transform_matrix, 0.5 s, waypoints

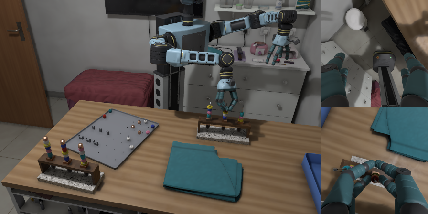R 603 -253 1020, 42 -28 -87, -55 -84 0, 0, tips 19 -6 131, 19 7 131, -19 15 131, -19 -14 131. L 562 185 1139, 0 0 -100, 0 -100 0, 112, tips 19 66 131, 19 -66 131, -19 -66 131, -19 66 131. Base. Camera 1225 -1138 1657, -67 53 -52, 62 78 0
right matrix: 0.726 -0.547 0.417 0.603 -0.472 -0.837 -0.277 -0.253 0.501 0.004 -0.866 1.020; gripper: 0.000; thumb: 0.019 -0.006 0.131; index: 0.019 0.007 0.131; middle: -0.019 0.015 0.131; ring: -0.019 -0.014 0.131
left matrix: 1.000 0.001 -0.002 0.562 0.001 -1.000 0.001 0.185 -0.002 -0.001 -1.000 1.139; gripper: 0.112; thumb: 0.019 0.066 0.131; index: 0.019 -0.066 0.131; middle: -0.019 -0.066 0.131; ring: -0.019 0.066 0.131
base: 0.000 0.000 0.000

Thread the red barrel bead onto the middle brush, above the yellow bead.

right matrix: 0.726 -0.547 0.417 0.603 -0.472 -0.837 -0.277 -0.254 0.500 0.004 -0.866 1.020; gripper: 0.024; thumb: 0.019 -0.021 0.131; index: 0.019 0.021 0.131; middle: -0.019 0.022 0.131; ring: -0.019 -0.021 0.131
left matrix: 1.000 0.001 -0.001 0.562 0.001 -1.000 0.001 0.185 -0.001 -0.001 -1.000 1.139
